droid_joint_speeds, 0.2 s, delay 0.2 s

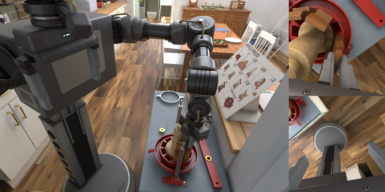R joints 143 31 -89 125 -84 53 -172, 341 -183 1316, 0 0 -100, 0 -100 0, 110. L joints 97 13 -113 91 -68 6 48, 539 117 951, 0 0 -100, 87 -50 0, 11. Torso joints 801. Base. Camera 607 -345 1502, -42 68 -60, 85 53 1

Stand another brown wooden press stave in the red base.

[0.00, 0.00, 0.00, 0.00, 0.00, 0.00, 0.00, 0.00, -0.05, -0.02, -0.02, -0.06, 0.03, -0.02, -0.03, 1.00, 0.000, 0.000, 0.000, 0.00]
